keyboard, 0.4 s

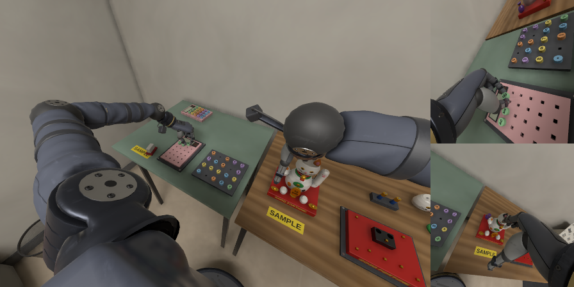R 195 330 258, 0 100 0, 67 0 74, 96, tips 15 -12 123, 21 106 124, 4 106 125, -13 107 122, -28 104 102. L -139 543 574, 3 100 1, -97 3 -24, 5, tips 15 -32 124, 17 -60 126, 7 -45 63, -10 -43 56, -22 -42 51. Base. Camera 600, 0 69 72, 100 0 0

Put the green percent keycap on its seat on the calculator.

L> a9 f13 w3 x5
